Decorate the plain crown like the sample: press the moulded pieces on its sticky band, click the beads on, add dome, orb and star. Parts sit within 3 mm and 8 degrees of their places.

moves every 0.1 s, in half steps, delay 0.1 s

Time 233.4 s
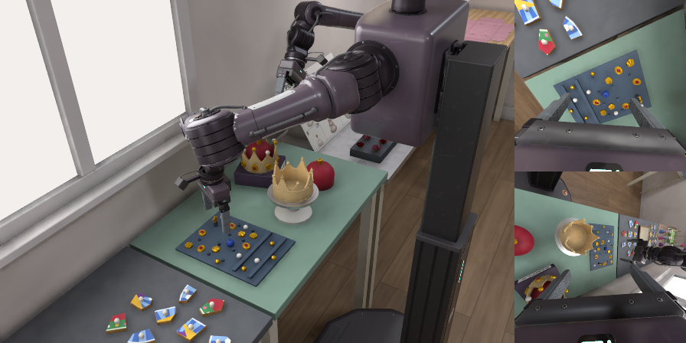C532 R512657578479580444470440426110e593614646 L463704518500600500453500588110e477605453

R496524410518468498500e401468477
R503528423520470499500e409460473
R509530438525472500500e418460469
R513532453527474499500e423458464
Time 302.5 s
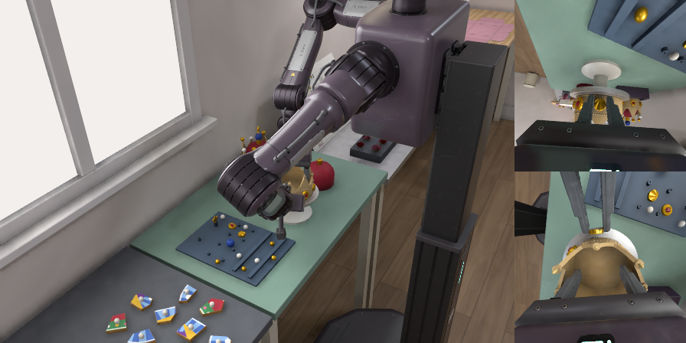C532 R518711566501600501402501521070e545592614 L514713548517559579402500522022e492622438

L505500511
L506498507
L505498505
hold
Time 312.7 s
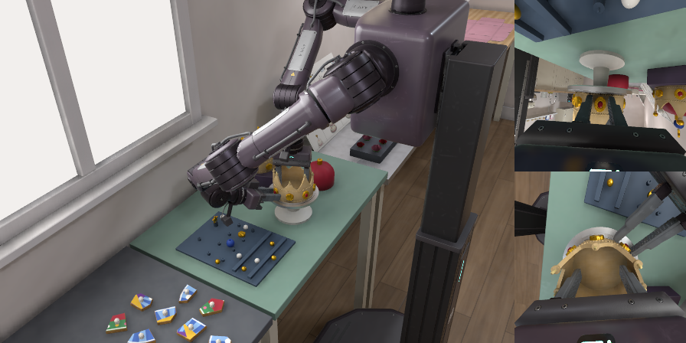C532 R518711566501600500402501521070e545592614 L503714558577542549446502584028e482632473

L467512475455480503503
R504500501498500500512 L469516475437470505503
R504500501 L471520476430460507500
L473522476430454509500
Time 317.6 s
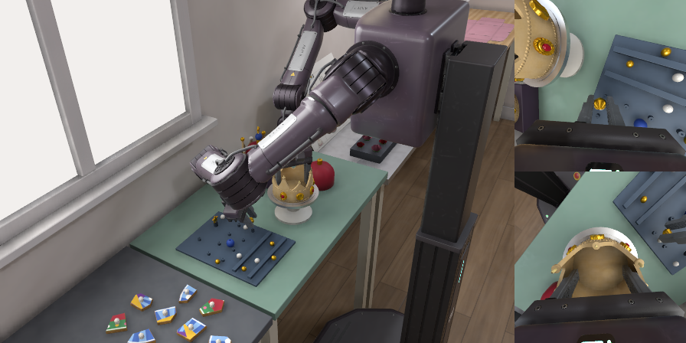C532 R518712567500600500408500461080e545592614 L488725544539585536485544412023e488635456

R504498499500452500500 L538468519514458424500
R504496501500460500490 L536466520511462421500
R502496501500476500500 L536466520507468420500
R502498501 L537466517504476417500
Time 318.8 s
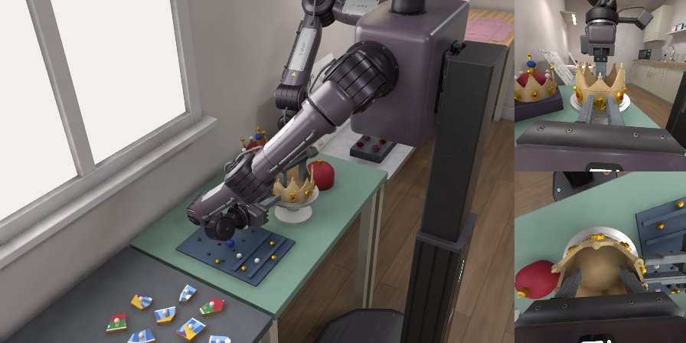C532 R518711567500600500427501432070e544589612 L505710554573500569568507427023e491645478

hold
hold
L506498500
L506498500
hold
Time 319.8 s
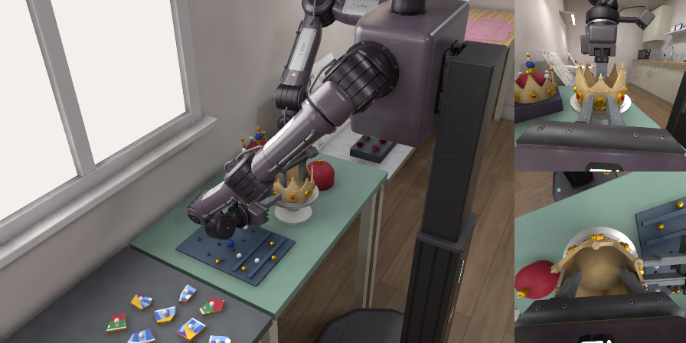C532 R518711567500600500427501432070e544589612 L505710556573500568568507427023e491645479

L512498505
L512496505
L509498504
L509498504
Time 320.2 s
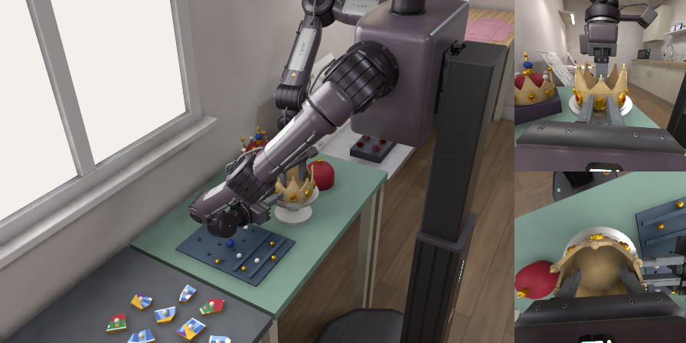C532 R518711567500600500427501432070e544589612 L507710556573500568568507427023e492646479

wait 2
L509498502
hold
L509498502500500500507
hold
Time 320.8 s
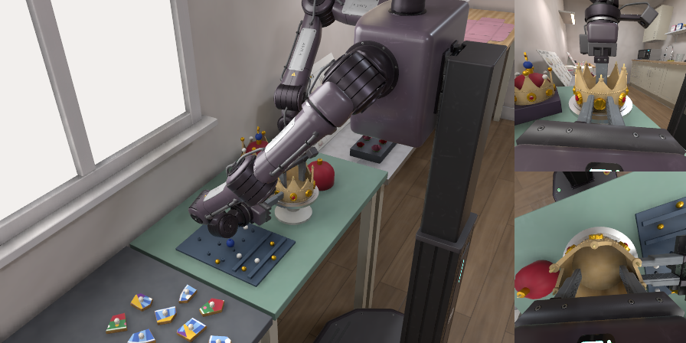C532 R518711567500600500427501432070e544589612 L507710557573500568568507427023e492646478

hold
hold
hold
hold
hold
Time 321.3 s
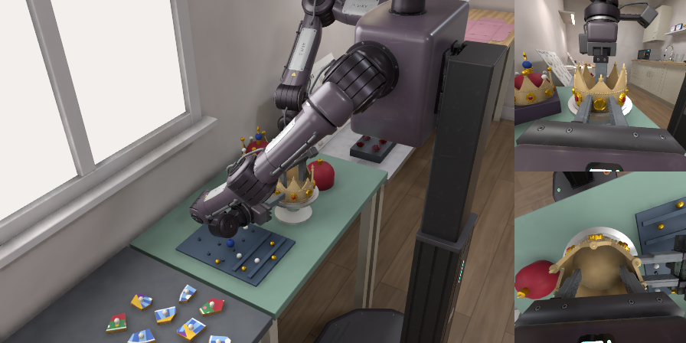C532 R518711567500600500427501432070e544589612 L507710557573500568568507427030e492647478

hold
R504472501 L491498490497500511500
R505444505500502500495 L476500479494502524494e489480455
R512426514500506500500 L467504477489504546500e488472427
R520422524500514500500 L463508483484508566500e491466416
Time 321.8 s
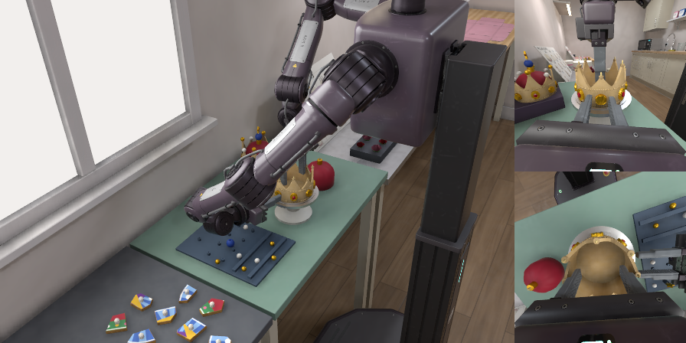C532 R519699569500600500425501434070e547581615 L501711553572523565562519424024e491643468

R533436541500534500500 L457512486480512577500
R541454558500554500500 L456518490479518580500
R545470565500568500500 L459526494475524581500
R546484569500574500500 L463534491470528578500
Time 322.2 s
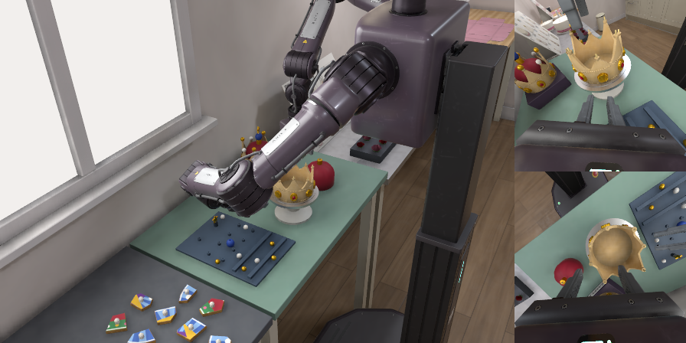C532 R527690579500600500406500465065e559575628 L493715551555567550537534414024e487635458

R546494567500576500500 L464538488467534574500
R546498561500576500500e569522555 L464538486466538570500
R546502559500576500500e575534553 L466540486463538565500
R544506559500578500500e575530545 L469540485461536557500
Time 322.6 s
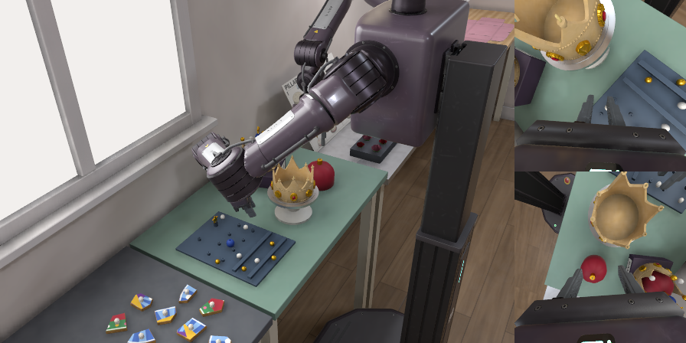C532 R537690595500600500405500530065e575579641 L484725548516598514492515402024e483632467

R544508559500578500500e580538540 L477534489470528543500
R542510560500576500500e585542534 L486530493480516526500
R544512561500576500500e583530525 L497518495490508511500
R544512561502576500500e585530520
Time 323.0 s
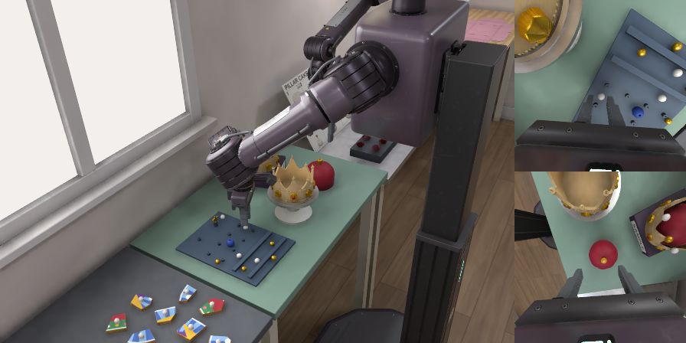C532 R545692607500600499433501574065e595586648 L481730547500600500479500402024e482634477

R544512561502570500500e586530513
R546516561500562500500
R538514552500548500500 L502500500
R528510538502534500500
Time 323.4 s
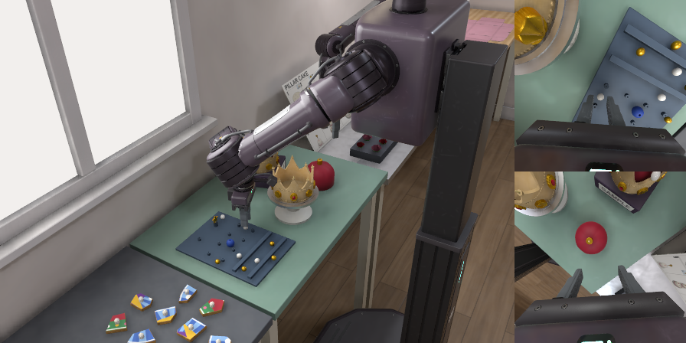C532 R555695620500600499474501597065e613591650 L481730547500600500479500402024e482634477

R514504521502518500500
hold
hold
R501498496
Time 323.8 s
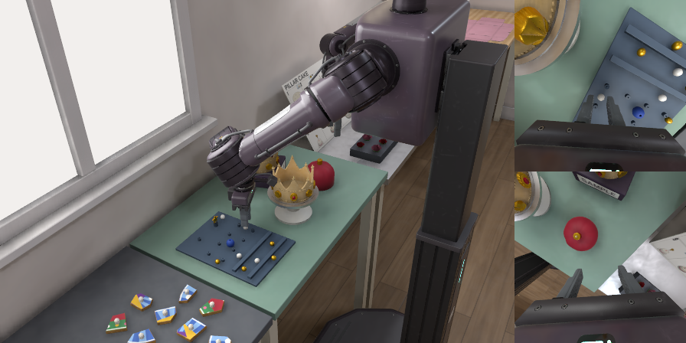C532 R556696623500600500482500598065e616592650 L481730547500600500479500402024e482634478

hold
hold
R501498496 L499500496
hold
L499500496
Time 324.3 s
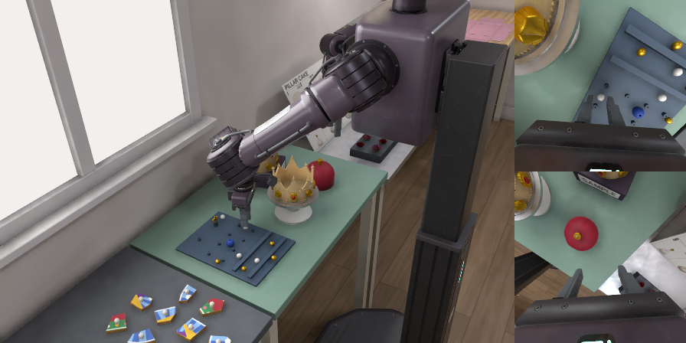C532 R556696623500600500482500598065e616592650 L481730547500600500479500402024e482634477

hold
hold
hold
L502514500
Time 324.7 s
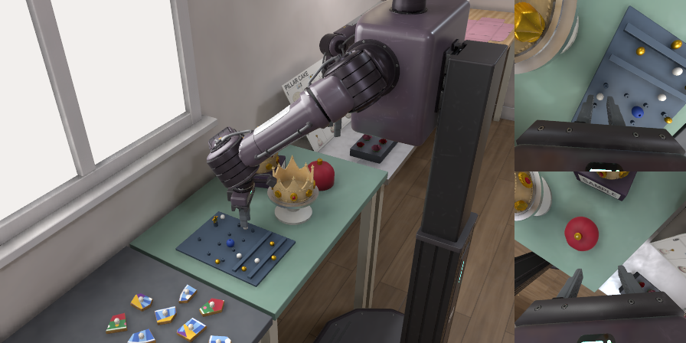C532 R556696623500600500482500598065e616592650 L480731547500600500479500402024e482634477

L500526500499500502500
L500524500
L500516500
L501508498
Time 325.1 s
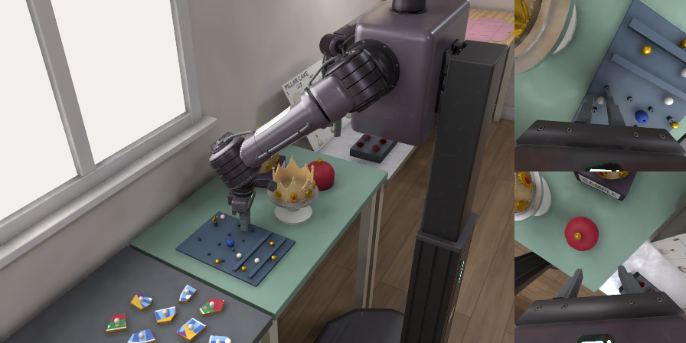C532 R556696623500600500482500598065e616592650 L480736547499600499479499402024e483636479

hold
hold
L501498498502500500497
hold
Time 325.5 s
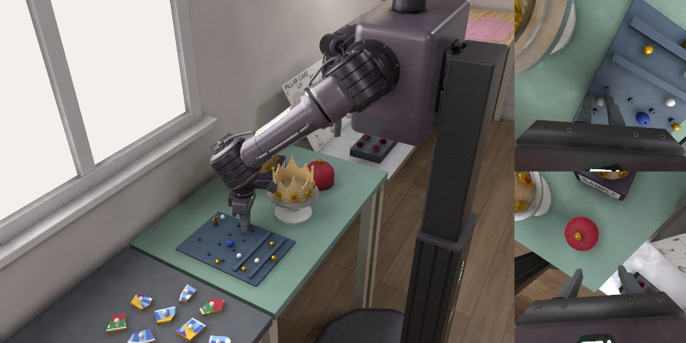C532 R556696623500600500482500598065e616592650 L481736547500600500479500402024e483636479

hold
hold
L501500498500500500497
hold
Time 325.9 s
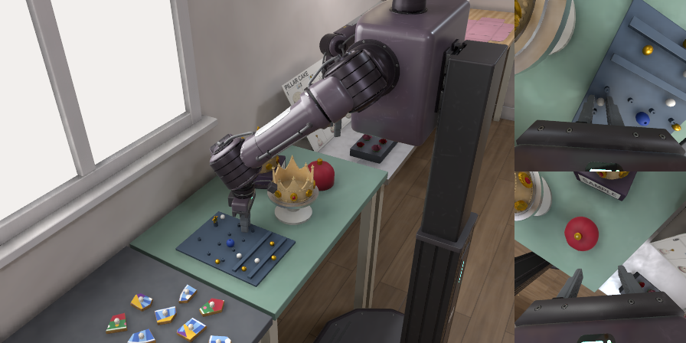C532 R556696623500600500482500598065e616592650 L481736547500600500479500402018e483636479

L500498498500500500497
hold
L502498500500500500497
hold
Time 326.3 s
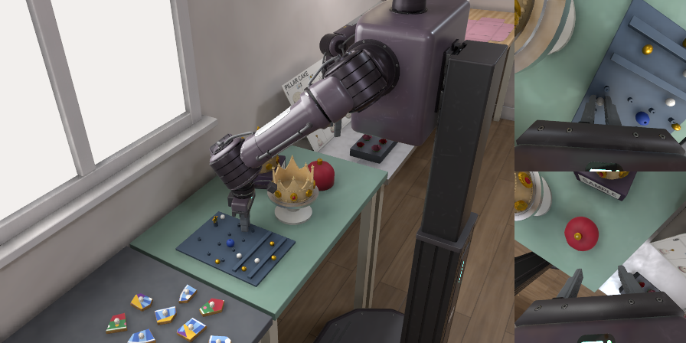C532 R556696623500600500482500598065e616592650 L481736547500600500479500402014e483636479

L501500498500500500497
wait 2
L501474498500502500500
L506446500500506500500
L517426510500518500500
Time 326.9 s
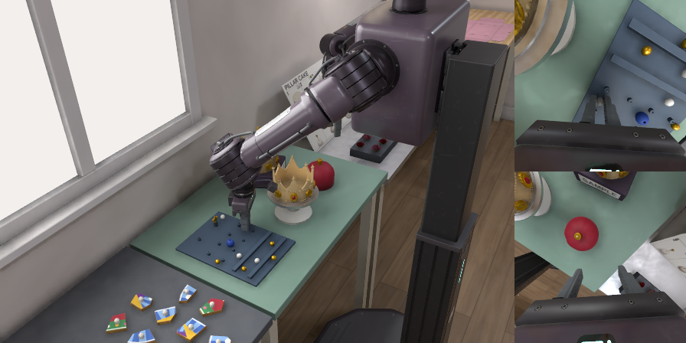C532 R556696623500600500482500598065e616592650 L481730547500600500477500403014e482634478

L529414517500532500500e479468514
L539408523500546500500e468448529
L546408528500554500500e466432544
L551410530498556500500e469420555
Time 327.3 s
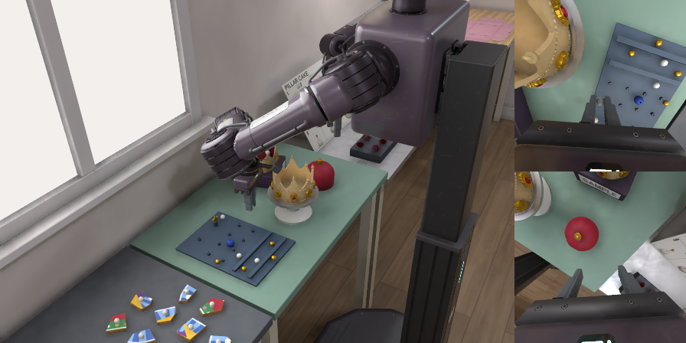C532 R556696623500600500482500598065e616592650 L489711552500600501447500415014e476623482

L555414529498558500500e476418562
L560420532500562498500e483412564
L563426536500562498500e494410574
L570436540500562500500e507412585
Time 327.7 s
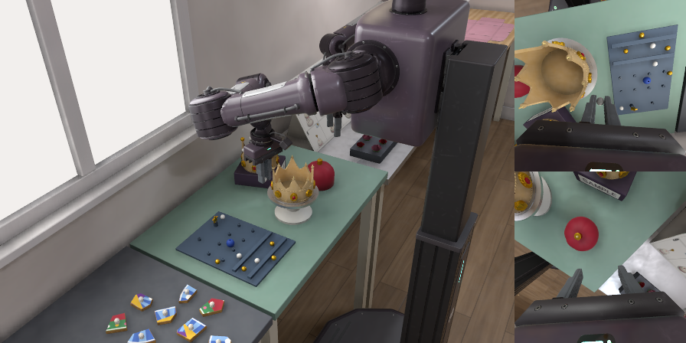C532 R556696623500600500482500598065e616592650 L502693560500600500415500447014e472604496

Re496500499 L577450544500560500500e521414592
L584472549500556500500e535426598
L587494552500554500500e545460598
L580518548500546498500e546498585
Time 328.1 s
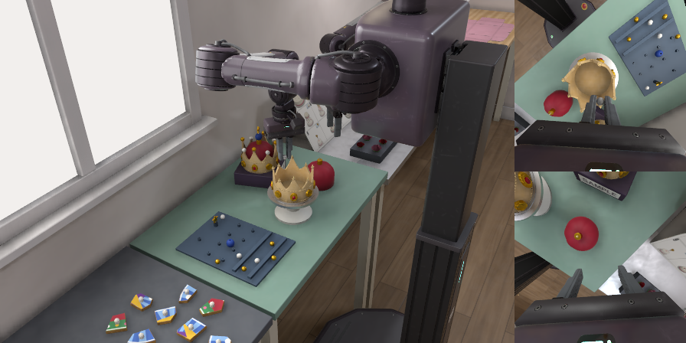C532 R556696623500600500482500598065e616592650 L517686570499600500401499484014e479589517

L565534537500536498500
L538542521502522500500
L516540506502510500500
L503524497
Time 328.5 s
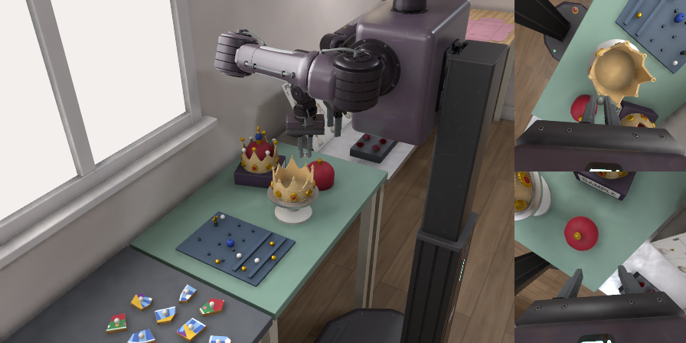C532 R557696623500600500482500598065e615592650 L529694577500600500400500508014e486594527

hold
L501500498
hold
hold
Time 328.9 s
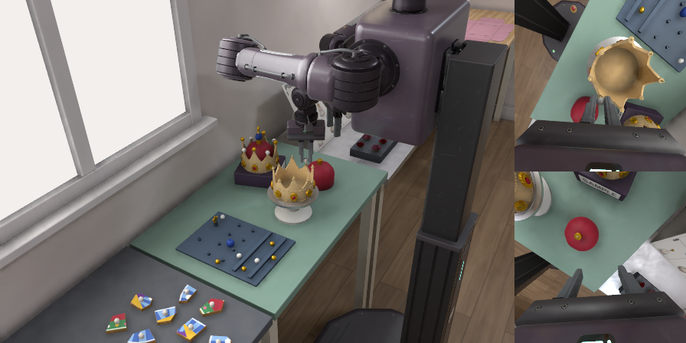C532 R556696623500600500482500598065e615592650 L529696577500600500400500508014e486595528

L501502496
R499498496 L501504496
L499508496
L500508498
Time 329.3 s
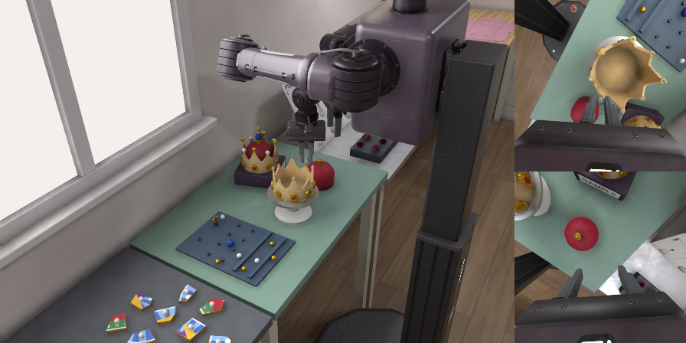C532 R556696623500600500482500598065e615592650 L529697577500600500400500508014e486595528

L501504498
hold
L501500498
hold
hold
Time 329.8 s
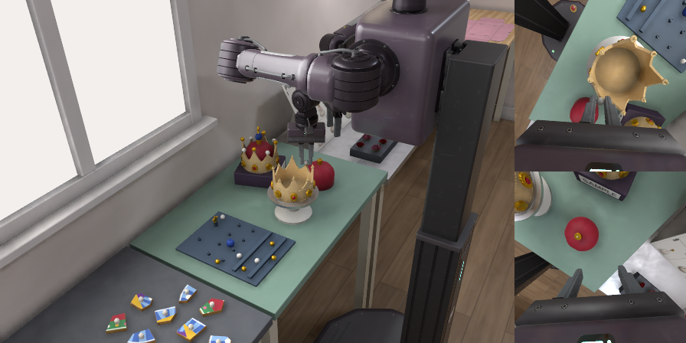C532 R556696623500600500482500598065e615592650 L529699577500600500400500508014e486596528

L501502498
L501506498
hold
hold
L501504498500500500510
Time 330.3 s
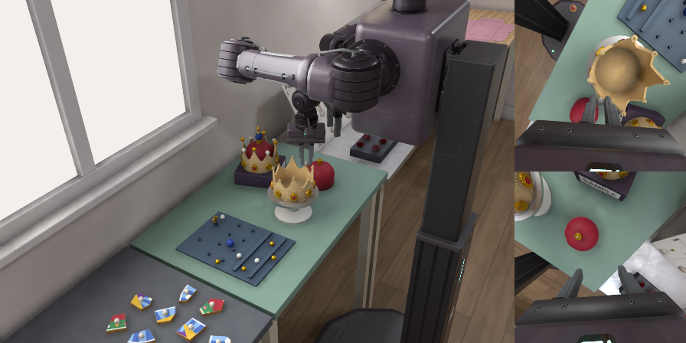C532 R556696623500600500482500598065e615592650 L529699577500600500400500508014e486596528

L501504498500498500508
L501502498
L501502498500500500500
hold
hold
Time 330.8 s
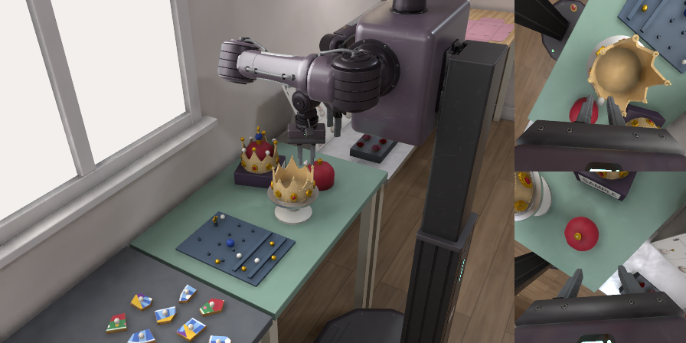C532 R556696623500600500482500598065e615592650 L529700577500600500400500508022e486597528

hold
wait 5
L499498496
hold
hold
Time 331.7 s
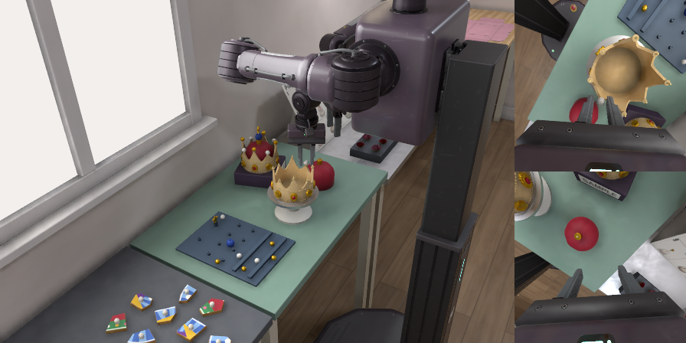C532 R556696623500600500482500598065e615592650 L529699577500600500400500508022e486596528

hold
L498472490500498500500
L492446475500492500500
L476440444500480500500e466462449
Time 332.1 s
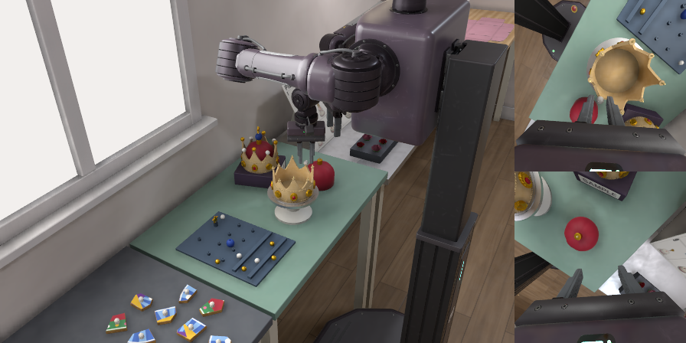C532 R556696623500600500482500598065e615592650 L528694575500600500400500505022e484593525

L462446413500470500500
L450460393500462500500
L446478386500456500500
L445504390500454500500e465504377
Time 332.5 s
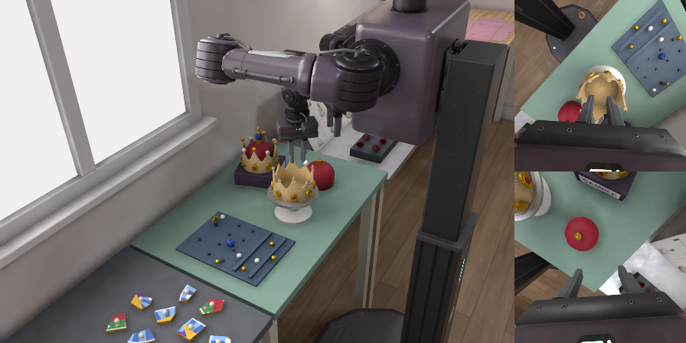C532 R556696623500600500482500598065e615591650 L518685554500600500403500477022e473588502

L449532397500452500500e479516386
Re498500500 L453562413500450500500e489534398
L458586430500450498500e496546419
L464604445498452500500
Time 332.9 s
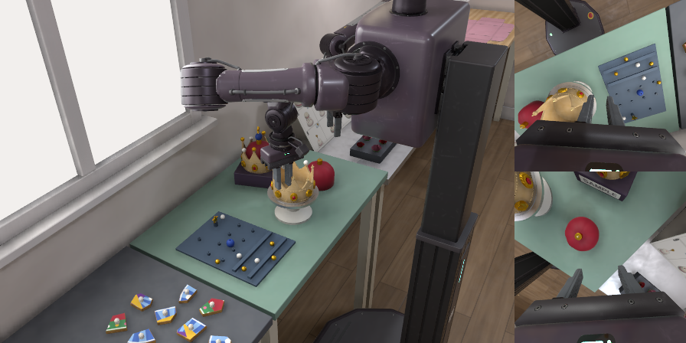C532 R556696623500600500482500598065e616592650 L507697535500600501418501443022e470595480

L469614458500454500500e508570457
L473610468500462500500e514576464
L479606474500468500500
L488584484500478502500e514556488
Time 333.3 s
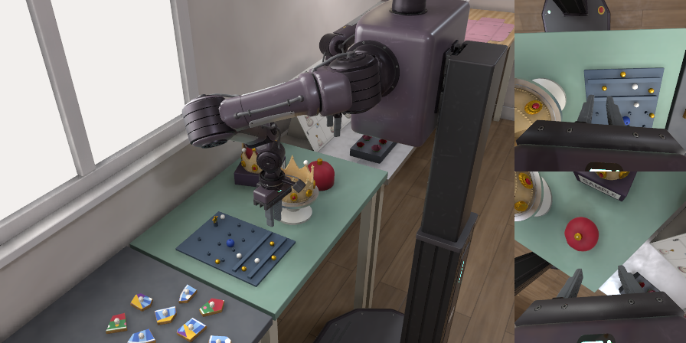C532 R556696623500600500482500598065e615592650 L501722527501600500439500420022e473610472

L494558491500490502500e513544493
L499528496e507524496
L500508500
hold
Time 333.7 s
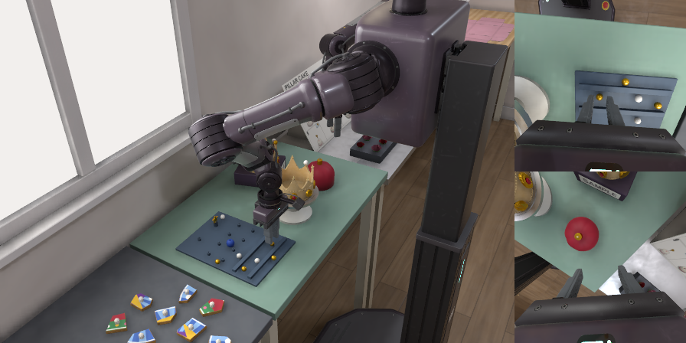C532 R556696623500600500482500598065e615592650 L500731526500600500443500418022e475617471

hold
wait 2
L500514500502498500500
L500526502
L502526500
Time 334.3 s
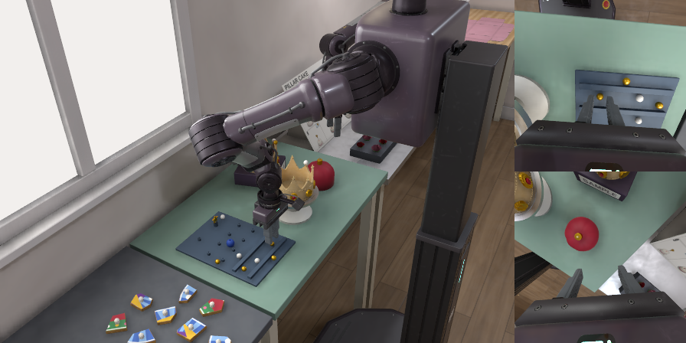C532 R556696623500600500482500598065e615592650 L500734527500600500444500417022e475618472

L500516500
L501508498
hold
hold
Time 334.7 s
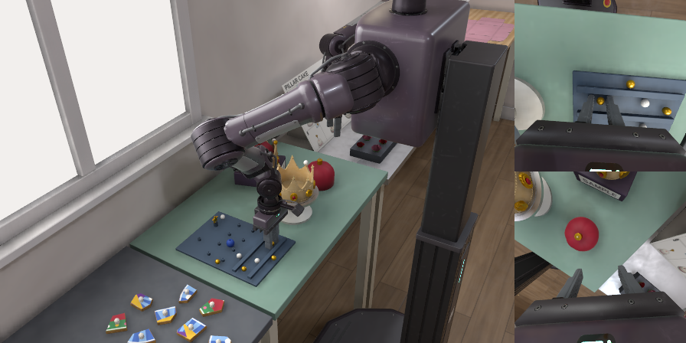C532 R556696623500600500482500598065e615592650 L500736527500600500444500417022e475620472

L500498498500498500497
hold
hold
hold
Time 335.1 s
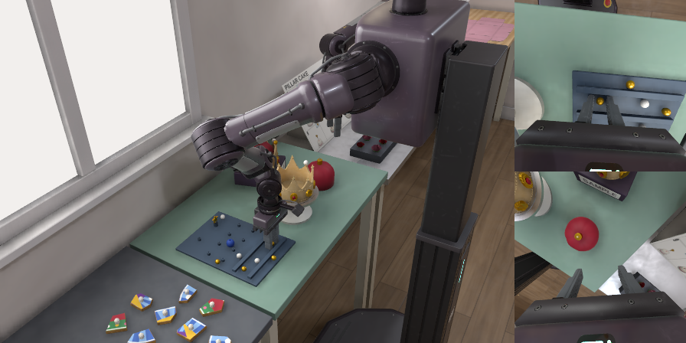C532 R556696623500600500482500598065e615592650 L500736527500600500444500417019e475620472

L502500500500500500497
L502500500500500500497
hold
L501498498500502502497
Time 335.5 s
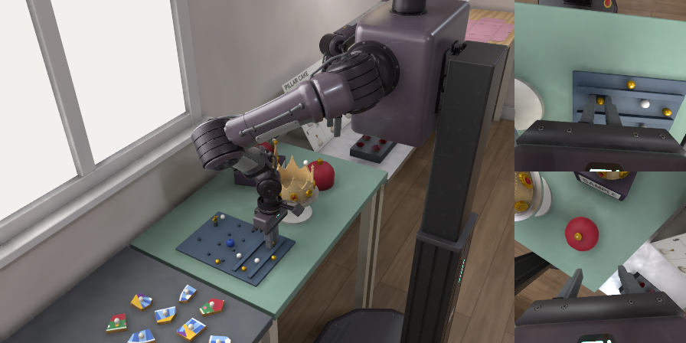C532 R556696623500600500482500598065e615592650 L500736527500600500444500417015e475620472

hold
L500498498500500500497
hold
hold
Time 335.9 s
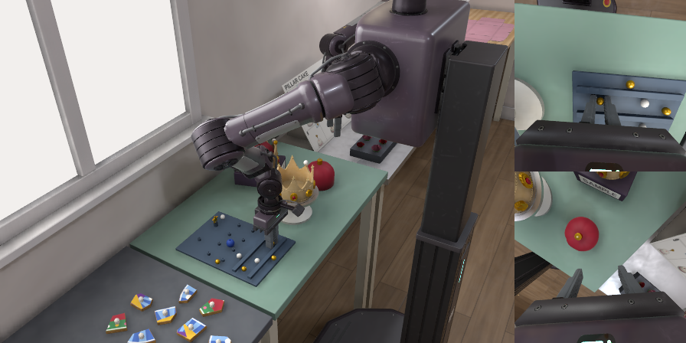C532 R556696623500600500482500598065e615592650 L500736527500600500444500417014e475620472

L502500500500500500497
hold
hold
hold
L503474497500502500500
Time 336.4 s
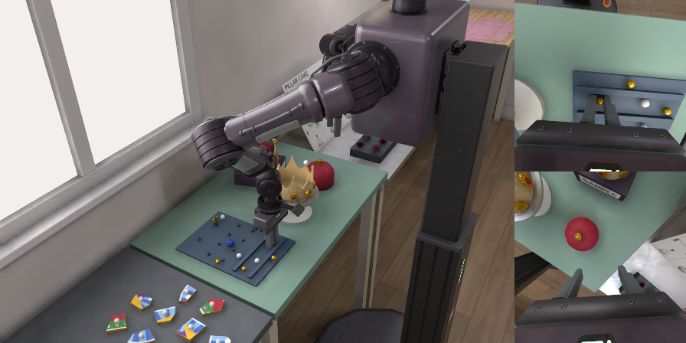C532 R556696623500600500482500598065e615592650 L500736527500600500444500417014e475620473

L507446494500506500500
L517428485500522500500e491460482
L530418480500538500500e489452482
L543414483500550500500e491456490
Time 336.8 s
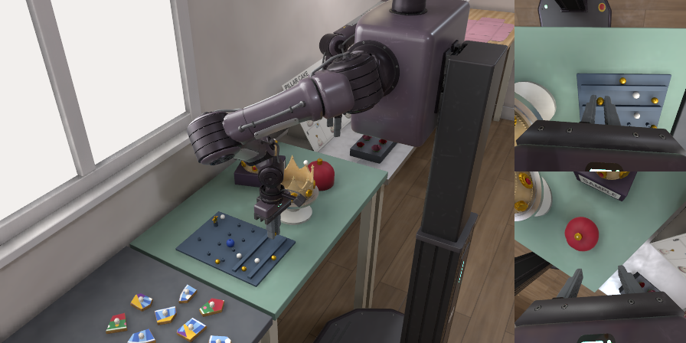C532 R556696623500600500482500598065e615592650 L505719524500600500428500431014e474612468

L554416493500556500500e489462507
L556420517500562500500
L553430538498564500500
L550440558498566500500
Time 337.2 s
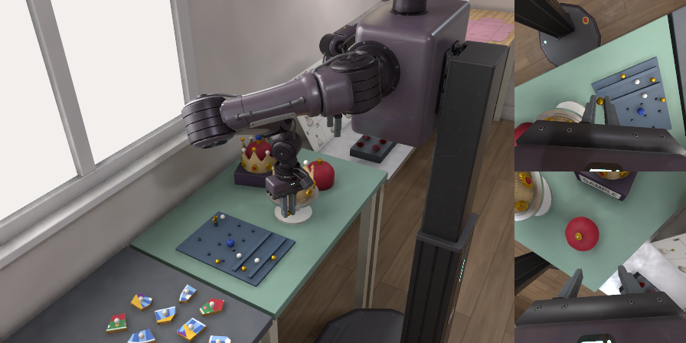C532 R556696623500600500482500598065e615592650 L515704528500600501406500466014e471605476

L547448571498566500500
L544452578500566500500e507456618
L541458580500564500500e515442616
L539462583500562500500e526454605
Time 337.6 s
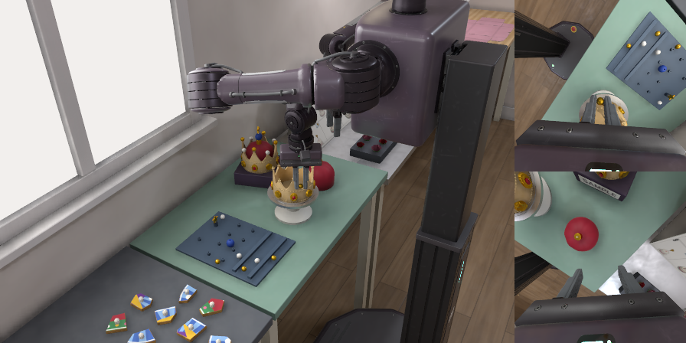C532 R556696623500600500482500598065e615592650 L524693545500600500401500516014e473596501

L540464585500558500500e535454596
L536474584500550500500e541454589
L531488575500540500500e536474569
L521510550501524498500e525500543
